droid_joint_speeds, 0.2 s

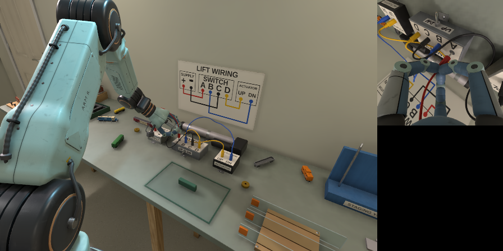R joints -31 39 98 -70 55 17, 550 131 944, 48 -56 -68, 49 81 -32, 0, tips 0 -9 133, 5 3 130, -8 6 133. Torso joints 284. Base. Camera -55 -287 1391, 74 45 -49, 53 -85 2

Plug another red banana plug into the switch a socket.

[0.02, 0.03, -0.02, -0.01, -0.02, 0.00, 1.00, 0.000, 0.000, 0.000, 0.000, 0.000, 0.000, 0.000, 0.000, 0.000, 0.000, 0.000, 0.000, 0.00]
